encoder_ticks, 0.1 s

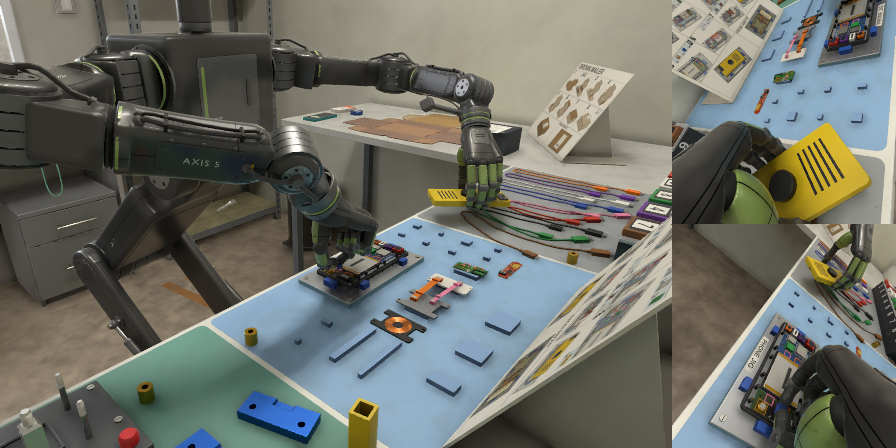R joints 94 55 -105 106 112 -47 -39, 442 -156 36, 0 0 -100, 20 98 0, 0, tips 17 36 107, 18 56 109, 6 45 63, -10 42 56, -22 42 51. L joints 81 56 -83 90 104 -57 -30, 526 228 53, -3 -1 -100, -53 85 0, 67, tips 15 -7 124, 21 -90 125, 4 -90 125, -13 -90 121, -27 -85 109. Torso joints 326. Base. Camera 765 -709 388, -47 79 -40, 86 51 1
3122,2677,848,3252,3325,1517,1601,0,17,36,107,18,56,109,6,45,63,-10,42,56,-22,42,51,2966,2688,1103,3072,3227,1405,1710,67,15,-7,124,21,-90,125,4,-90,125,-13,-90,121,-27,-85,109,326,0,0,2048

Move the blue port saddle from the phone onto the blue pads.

3123,2680,850,3252,3327,1513,1598,0,19,51,97,22,40,98,6,45,63,-10,42,56,-22,42,51,2966,2688,1103,3073,3227,1405,1710,52,19,-68,100,21,-51,119,5,-69,122,-12,-79,121,-27,-85,109,326,0,0,2048
